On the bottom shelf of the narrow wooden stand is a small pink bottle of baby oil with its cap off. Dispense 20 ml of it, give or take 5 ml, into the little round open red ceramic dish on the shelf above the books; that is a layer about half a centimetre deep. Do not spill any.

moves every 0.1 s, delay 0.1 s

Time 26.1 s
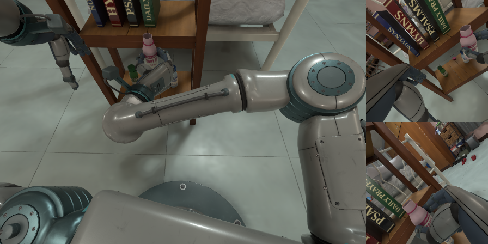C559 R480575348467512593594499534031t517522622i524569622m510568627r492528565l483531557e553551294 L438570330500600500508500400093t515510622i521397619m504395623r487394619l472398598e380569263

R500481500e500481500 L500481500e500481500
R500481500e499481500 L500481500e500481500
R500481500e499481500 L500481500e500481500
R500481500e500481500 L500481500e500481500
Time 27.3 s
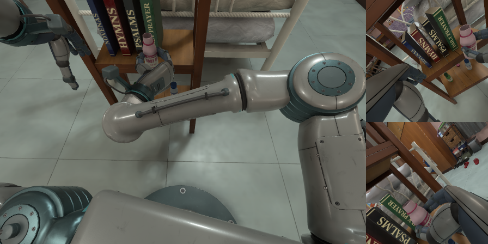C559 R480575348467512593594499534031t517522622i524569622m510568627r492528565l483531557e553551294 L438570330500600500508500400093t515510622i521397619m504395623r487394619l472398598e380569263

R500481500e500481500 L500481500e500481500
R500481500e500481500 L500481500e500481500
R500481500e500481500 L500481500e500481500
R500480500e500481500 L500480500e500480500
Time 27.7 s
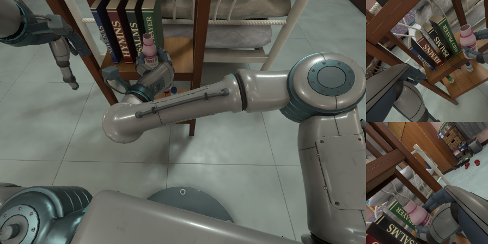C559 R480575348467512593594499534031t517522622i524569622m510568627r492528565l483531557e553551294 L438570330500600500508500400093t515510622i521397619m504395623r487394619l472398598e380569263

R500480500e500481500 L500481500e500481500
R500482500e500481500 L500482500e500482500
R500482500e499481500 L500481500e500481500
R500480500e500481500 L500481500e500481500
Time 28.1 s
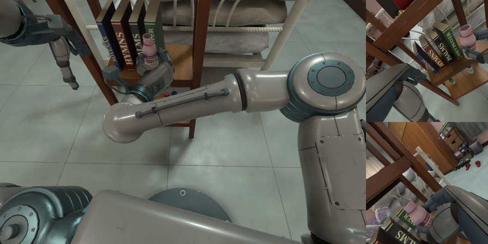C559 R480575348467512593594499534031t517522622i524569622m510568627r492528565l483531557e553551294 L438570330500600500508500400093t515510622i521397619m504395623r487394619l472398598e380569263

R500480500e500481500 L500481500e500481500
R500482500e500481500 L500481500e500481500
R500481500e500481500 L500481500e500481500
R500480500e500481500 L500481500e500481500
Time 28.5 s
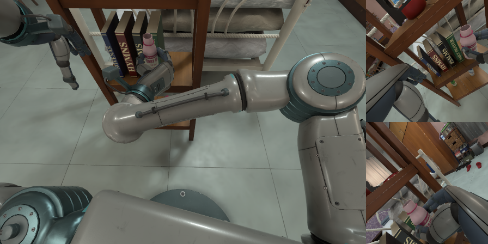C559 R480575348467512593594499534031t517522622i524569622m510568627r492528565l483531557e553551294 L438570330500600500508500400093t515510622i521397619m504395623r487394619l472398598e380569263

R500481500e500481500 L500481500e500481500
R500480500e500480500 L500480500e500480500
R500480499e500480500 L500480499e500480500
R500481500e500481500 L500481499e500481499
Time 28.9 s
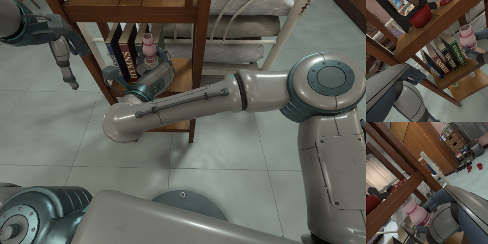C559 R480575347467512593594499534031t517522622i524569622m510568627r492528565l483531557e553551294 L438570330500600500508500400093t515510622i521397619m504395623r487394619l472398598e380569263

R500483500e499482500 L500483500e500482499
R500486500e499484501 L500487501e499483497
R500489500e499487501 L500490500e499486496
R500494500e499492500 L500493500e499491499
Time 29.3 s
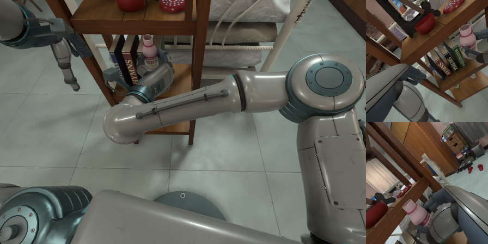C559 R480577348467512593594499534031t517522622i524569622m510568627r492528565l483531557e553552294 L438572330500600500508500400093t515510622i521397619m504395623r487394619l472398598e380570262

R500497500 L500496500e500496500
hold
hold
hold
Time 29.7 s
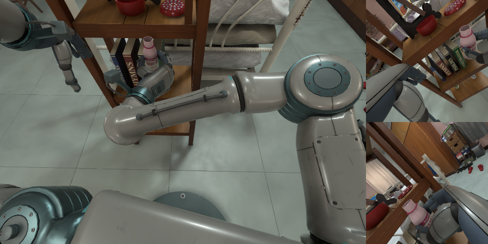C559 R480577348467512593594499534031t517522622i524569622m510568627r492528565l483531557e553552294 L438572330500600500508500400093t515510622i521397619m504395623r487394619l472398598e380570261

R500497500 L500497500
R500491500e500492500 L500491500e500492501
R500483500e500484500 L500484500e500483499
R500476500e500479500 L500477500e500479501
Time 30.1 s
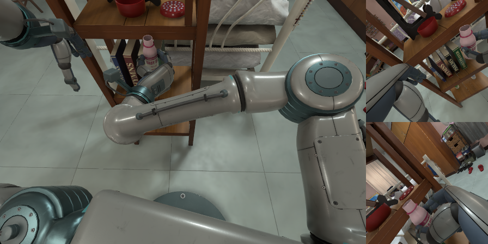C559 R480576348467512593594499534031t517522622i524569622m510568627r492528565l483531557e553552294 L438571330500600500508500400093t515510622i521397619m504395623r487394619l472398598e380569262

R500474500e500478499 L500474500e501479504
R500479500e500480500 L500478500e500481502
R500479500e500480500 L500480500e500480500
R500480500e500479500 L500480500e500480500
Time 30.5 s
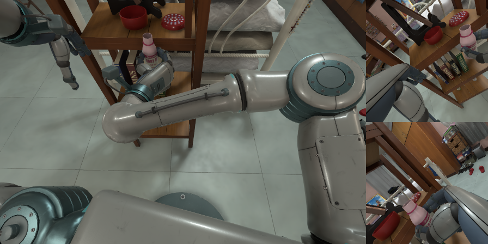C559 R480575348467512593594499534031t517522622i524569622m510568627r492528565l483531557e553551294 L438570330500600500508500400093t515510622i521397619m504395623r487394619l472398598e380569263

R500479500e500479500 L500480500e500479500
R500480500e499479500 L500479500e500479500
R500481499e499480500 L500481500e500480499
R500485499e499483501 L500485500e499481496
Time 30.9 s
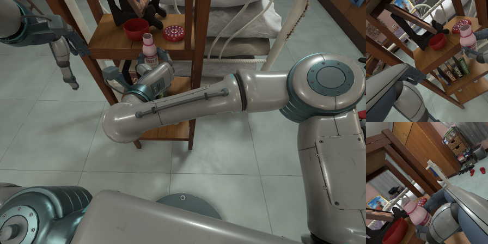C559 R480575348467512593594499534031t517522622i524569622m510568627r492528565l483531557e553551294 L438570330500600500508500400093t515510622i521397619m504395623r487394619l472398598e380569263

R500493500e499490501 L500493499e499489496
L500498500
hold
hold
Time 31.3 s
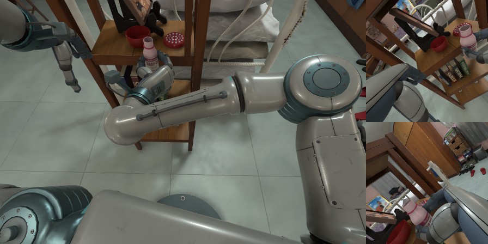C559 R480577347467512593594499534031t517522622i524569622m510568627r492528565l483531557e553552294 L438572330500600500508500400093t515510622i521397619m504395623r487394619l472398598e380570261

hold
R498488500500496500500 L494499500500497500500
R496479502500492499500 L488500501500493500500
R494475508499489497500 L481500501500490500500
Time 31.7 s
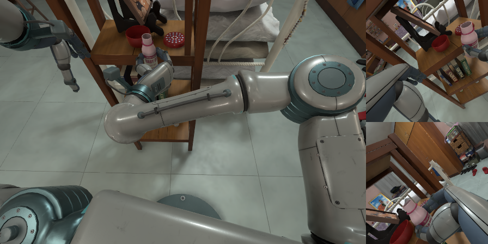C559 R479573348461513591592498539031t517522622i524569622m510568627r492528565l483531557e556553294 L436572330500600500513500401093t515510622i521397619m504395623r487394619l472398598e380570260

R494475514497488494500 L476499502500488500500
R495479516496489491500 L474499502500486500500
R496484515496490489500 L474500502500486500500
R497489512495492487500 L474500502500486500500
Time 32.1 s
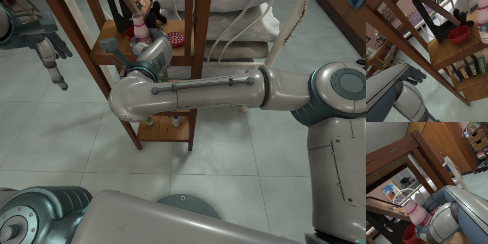C559 R476564354449523583583490554031t517522622i524569622m510568627r492528565l483531557e563556294 L424572331501600500533500406093t515510622i521397619m504395623r487394619l472398598e379571256

R498493510495494486500e505500499 L474500502500486500500
R499495510495496486500e502498499 L473500502500486501500
R500497510495497486500e501497499 L474500502500486501500
R501500510495496485500 L480500501500489500500
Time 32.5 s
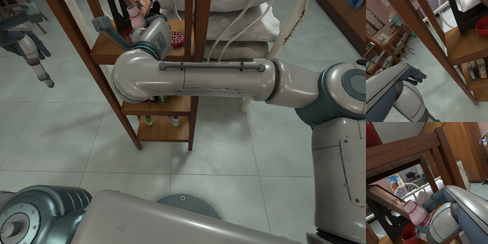C559 R475563358451541577576477561031t517522622i524569622m510568627r492528565l483531557e565555294 L413572332500600500552500415093t515510622i521397619m504395623r487394619l472398598e379570253

R501502510495496485500 L486500501500492500500
R503503511496497486500 L492500501
R503505512496498487500
R504505512497498489500
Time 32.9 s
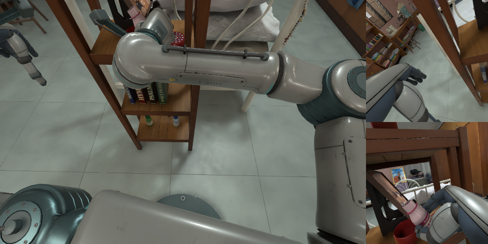C559 R477565363458556571567466566031t517522622i524569622m510568627r492528565l483531557e564554294 L409572332500600500558500419093t515510622i521397619m504395623r487394619l472398598e379570252

R503505510498498492500
R502503505499499496500
hold
hold
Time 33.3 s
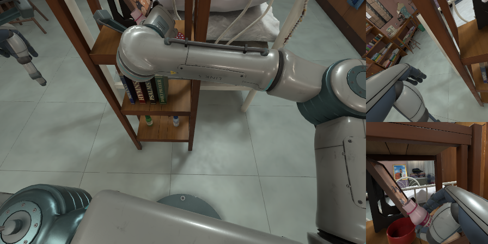C559 R478566366461561569563463568031t517522622i524569622m510567627r492528565l483531557e564554293 L409572332500600500558500419093t515510622i521397619m504395623r487394619l472398598e379570252

R502501505499499494500
R503503511498498488500
R503504513498498486500
R503504512498498486500
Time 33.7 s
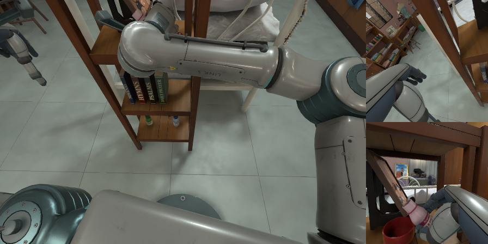C559 R479568369469567567555456571031t517522622i524569622m510567627r492528565l483531557e563552293 L409572332500600500558500419093t515510622i521397619m504395623r487394619l472398598e379570252

R503501510498499487500e494497500
R502498508498500488500
R500498507498500489500 L500500500500499500500
R500498506498500490500
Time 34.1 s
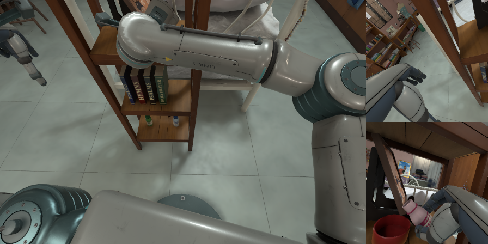C559 R480568373481574564546449573031t517522622i524569622m510567627r492528565l483531557e560550293 L409572332500600500558500419093t515510622i521397619m504395623r487394619l472398598e379570252

R500499503498500494500
hold
hold
hold
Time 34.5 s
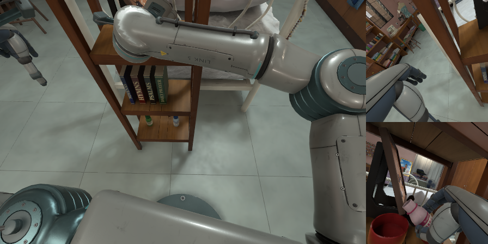C559 R480568374485576563543447574031t517522622i524569622m510567627r492528565l483531557e558549293 L409572332500600500559500419093t515510622i521397619m504395623r487394619l472398598e379570252

hold
hold
hold
hold
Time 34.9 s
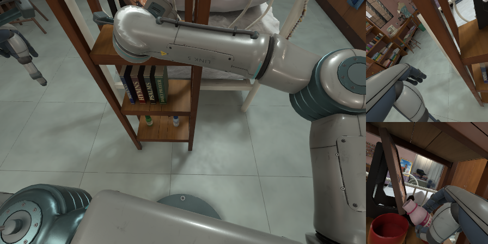C559 R480568374485576563543448574031t517522622i524569622m510567627r492528565l483531557e558549293 L409572332500600500559500419093t515510622i521397619m504395623r487394619l472398598e379570252

hold
hold
R500500502499501497500
R500501503498502495500
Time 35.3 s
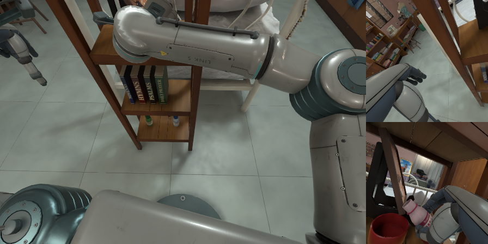C559 R480568374487577563542447574031t517522622i524569622m510567627r492528565l483531557e557548293 L409572332500600500559500419093t515510622i521397619m504395623r487394619l472398598e379570252

R499501501497502494500
R499501500498501494500
R500501500499500494500
R500502500499500495500
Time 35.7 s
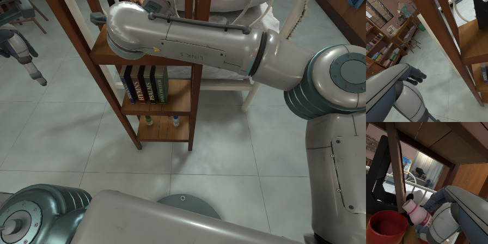C559 R480569375495580560539446575031t517522622i524569622m510567627r492528565l483531557e554547292 L409572332500600500559500419093t515510622i521397619m504395623r487394619l472398598e379570252

R500501500499500496500
R500500500499500496500
R500500500499500496500
R499501500499500497500
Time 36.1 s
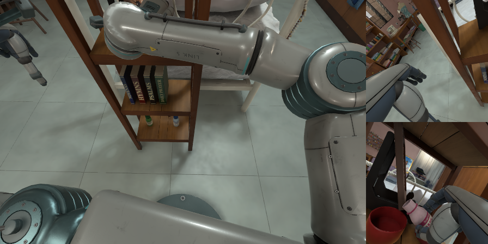C559 R481569375500581559535445575031t517522622i524569622m510567627r492528565l483531557e552546292 L409572332500600500559500419093t515510622i521397619m504395623r487394619l472398598e379570252

R499501500499500498500
R500500500500500498500
R500500500500500498500
R499501500499500498500
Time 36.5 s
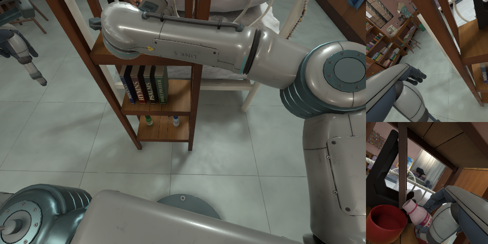C559 R480570375503581559534444576031t517522622i524569622m510567627r492528565l483531557e551545292 L409572332500600500559500419093t515510622i521397619m504395623r487394619l472398598e379570252

R500501500499500498500
R500500500500500497500
R500500500500500497500
R499500500499500498500
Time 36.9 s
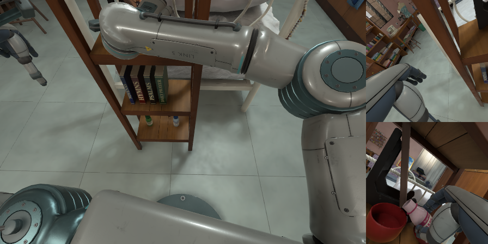C559 R480570375506581558531443576031t517522622i524569622m510567627r492528565l483531557e550545291 L409572332500600500559500419093t515510622i521397619m504395623r487394619l472398598e379570252

R499500500499500498500
R500500500500500498500
hold
hold
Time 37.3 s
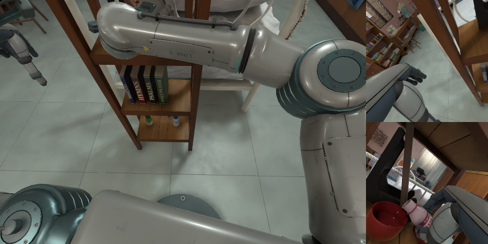C559 R480570375508582557530443577031t517522622i524569622m510567627r492528565l483531557e549544291 L409572332500600500559500419093t515510622i521397619m504395623r487394619l472398598e379570252

hold
hold
hold
hold
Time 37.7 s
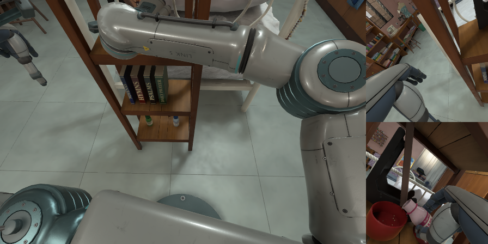C559 R480570375508582557530443577031t517522622i524569622m510567627r492528565l483531557e549544291 L409572332500600500559500419093t515510622i521397619m504395623r487394619l472398598e379570252

hold
hold
hold
hold
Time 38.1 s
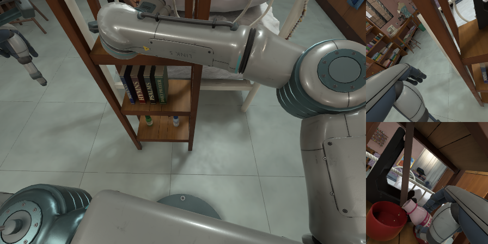C559 R480570375508582557530443577031t517522622i524569622m510567627r492528565l483531557e549544291 L409572332500600500559500419093t515510622i521397619m504395623r487394619l472398598e379570252

hold
hold
hold
hold
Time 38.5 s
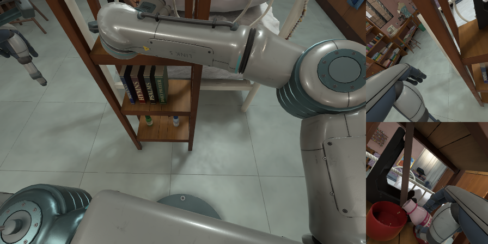C559 R480570375508582557530443577031t517522622i524569622m510567627r492528565l483531557e549544291 L409572332500600500559500419093t515510622i521397619m504395623r487394619l472398598e379570252

hold
hold
hold
hold
